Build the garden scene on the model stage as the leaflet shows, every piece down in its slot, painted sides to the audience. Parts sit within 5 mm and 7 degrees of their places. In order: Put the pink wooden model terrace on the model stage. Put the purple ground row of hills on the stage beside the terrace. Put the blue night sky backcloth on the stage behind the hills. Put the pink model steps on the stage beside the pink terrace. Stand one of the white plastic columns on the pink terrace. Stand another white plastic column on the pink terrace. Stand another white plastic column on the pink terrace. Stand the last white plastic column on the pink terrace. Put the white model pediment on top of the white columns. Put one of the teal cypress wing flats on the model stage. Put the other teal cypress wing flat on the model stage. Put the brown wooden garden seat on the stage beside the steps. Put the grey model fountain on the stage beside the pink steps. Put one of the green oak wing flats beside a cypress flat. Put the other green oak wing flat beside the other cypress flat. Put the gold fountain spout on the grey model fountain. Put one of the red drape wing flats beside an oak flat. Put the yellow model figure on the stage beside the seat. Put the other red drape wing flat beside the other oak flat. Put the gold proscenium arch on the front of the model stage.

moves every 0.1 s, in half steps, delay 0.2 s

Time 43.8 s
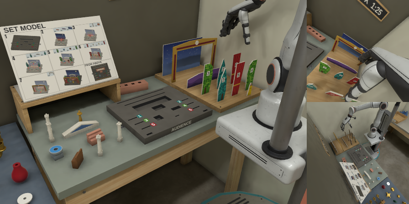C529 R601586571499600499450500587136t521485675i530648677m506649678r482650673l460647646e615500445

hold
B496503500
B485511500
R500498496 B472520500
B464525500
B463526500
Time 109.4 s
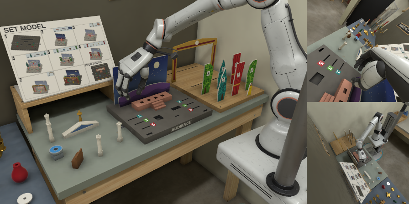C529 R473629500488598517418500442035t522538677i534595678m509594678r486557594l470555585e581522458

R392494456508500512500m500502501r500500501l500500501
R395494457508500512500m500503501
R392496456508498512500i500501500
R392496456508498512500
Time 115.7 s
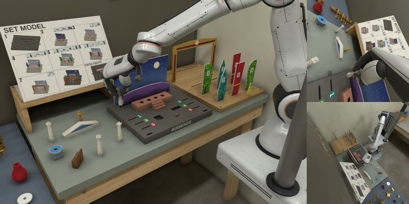C529 R472625500508592539404496529002t521554676i534578678m509577677r486560580l469559572e587517442

R590488585500542496500
R580502578500538496500
R566520565500532496500
R543532541501520497500
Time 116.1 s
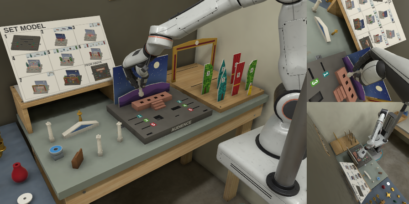C529 R491623516520592533417498555002t521554676i534578678m509577677r486560580l469559572e593515443

R520536517
R505526502
R502510499501500497500
hold
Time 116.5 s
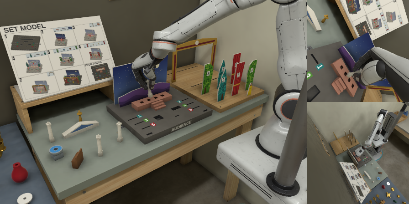C529 R497630521523592531422499563002t521554676i534578678m509577677r486560580l469559572e591516445

hold
hold
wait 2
R504500500500504504500
R505500502498506510500i498493498m500497499r500501499
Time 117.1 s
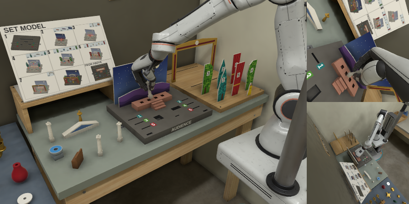C529 R497630521524592531422499563002t521554676i534578678m509577677r486560580l469559572e590516445

R505498502496506511500
R504498503496508511500
R505500502498508510500
R505500502498508510500
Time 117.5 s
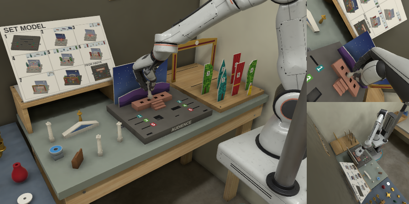C529 R497630522519594528426495567002t521554676i534577679m509577678r486561579l469559572e592516445

R505500502496506511500
R505500502496506511500
hold
hold
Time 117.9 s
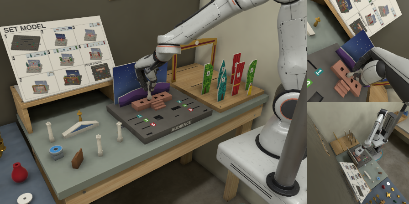C529 R497631522513596526430490571002t521554676i534577679m509577678r486561579l469559572e593516445

hold
R502498499
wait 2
R502498499501502502500
R502500499
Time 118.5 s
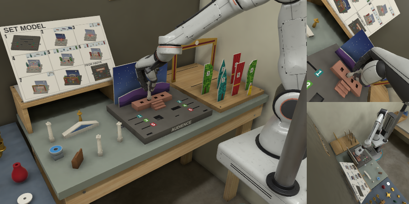C529 R497631522512596526430490571002t521554676i534577679m509577678r486561579l469559572e593516445

R502502499501504502500
R502502499502504504500
R502502499
R502502499501502502500
